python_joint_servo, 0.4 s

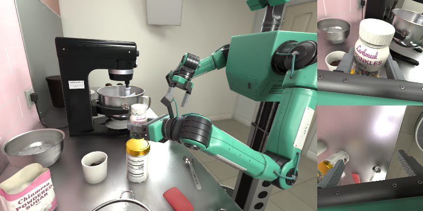R joints 60 18 -67 120 -130 102 146, 482 30 211, 31 20 -93, -80 -47 -37, 108. L joints 16 17 10 103 -108 65 -47, 669 270 214, 70 -68 -21, -69 -72 0, 56. Torso joints 822. Camera 673 760 454, -14 -93 -33, -99 12 5
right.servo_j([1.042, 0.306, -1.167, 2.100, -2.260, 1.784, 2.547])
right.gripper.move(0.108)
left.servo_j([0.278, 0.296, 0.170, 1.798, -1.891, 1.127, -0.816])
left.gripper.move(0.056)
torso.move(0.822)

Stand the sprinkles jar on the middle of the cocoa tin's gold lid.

left.servo_j([0.260, 0.289, 0.168, 1.763, -1.872, 1.105, -0.870])
left.gripper.move(0.046)
